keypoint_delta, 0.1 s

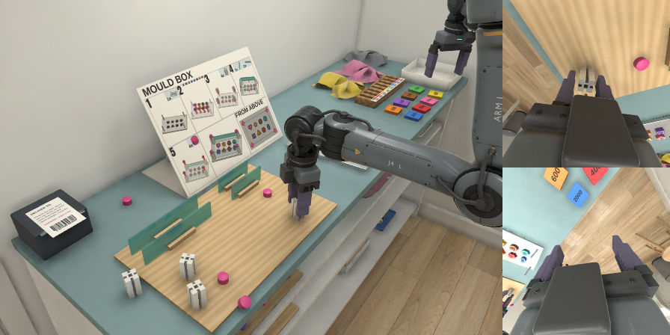R 604 457 1203, 0 100 0, 98 0 21, 94. L 115 609 737, 0 100 0, -31 0 95, 40. Base. Camera 655, 0 57 82, 100 -1 0

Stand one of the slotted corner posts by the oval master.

R500500500 L500500500512500464489500536 B500500500
